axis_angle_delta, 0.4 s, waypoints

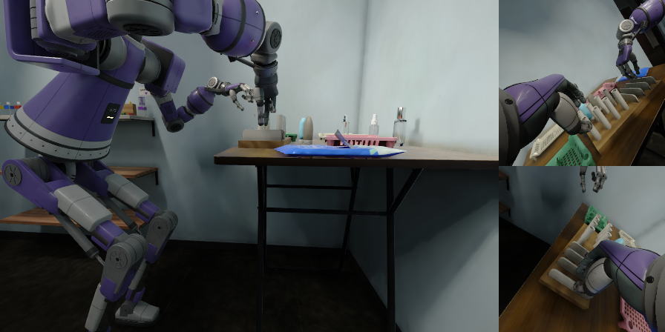R 532 17 832, 0 0 -100, 5 100 0, 17, tips 15 31 124, 24 63 126, 6 62 125, -10 40 66. L 430 330 917, 50 -28 -82, -71 41 -57, 40, tips 15 -20 124, 24 -75 125, 6 -74 125, -10 -40 66. Base. Camera 594 -672 806, -14 98 -16, 99 15 0

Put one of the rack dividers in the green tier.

right position: 0.0 0.0 -0.4; rotation: -0.67 -0.62 -0.41 0.1; gripper: 1.7; thumb: 0.0 0.0 0.0; index: 0.0 0.0 0.0; middle: 0.0 0.0 0.0; ring: 0.0 0.0 -0.1
left position: 0.0 0.0 0.0; gripper: 4.0; thumb: 0.0 0.0 0.0; index: 0.0 0.0 0.0; middle: 0.0 0.1 0.0; ring: 0.0 0.0 0.0
